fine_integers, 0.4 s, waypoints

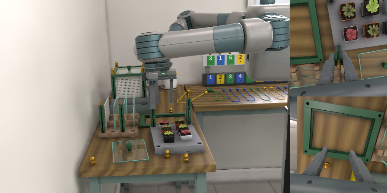R 513 -241 99, 0 0 -100, 99 14 0, 60. L 548 -26 136, 1 0 -100, -20 98 0, 20. Base. Camera 334 1522 586, 15 -96 -25, -99 -14 -5
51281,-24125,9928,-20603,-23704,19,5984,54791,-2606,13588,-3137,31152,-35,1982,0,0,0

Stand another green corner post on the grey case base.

51248,-24158,9903,-20607,-23705,14,5984,54783,-2579,14785,-3144,31191,-43,3282,46,-24,0
